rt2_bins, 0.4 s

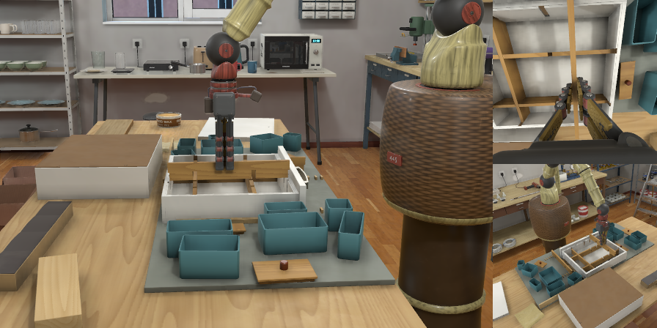R 648 -99 132, -1 1 -100, 32 95 0, 9. Base. Camera 1141 1201 509, -38 -89 -27, -92 39 0

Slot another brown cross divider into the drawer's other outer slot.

0 128 127 112 127 126 129 255 128 128 128
